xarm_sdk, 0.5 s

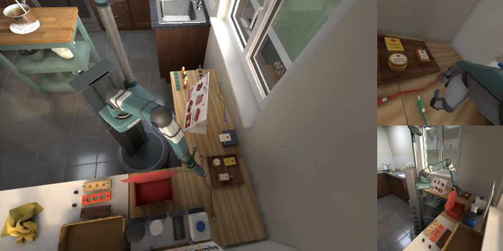R 627 70 850, 2 17 -98, 99 -15 0, 13, tips 17 27 106, 18 66 107, 6 44 74. Base. Camera 661 -209 2037, -23 38 -89, 78 62 6
arm.set_servo_cartesian([627.2, 70.3, 850.1, -179.8, -10.0, 81.6])
arm.set_gripper_position(114)
arm.move_thumb(17.3, 27.2, 106.3)
arm.move_index(17.6, 66.3, 107.2)
arm.move_middle(6.2, 43.8, 74.4)
base.move(0.0, 0.0, 0.0)

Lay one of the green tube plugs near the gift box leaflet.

arm.set_servo_cartesian([627.0, 70.2, 831.0, -179.8, -10.0, 81.5])
arm.move_thumb(17.4, 26.9, 105.8)
arm.move_index(17.6, 66.5, 107.3)
arm.move_middle(6.2, 43.3, 74.3)
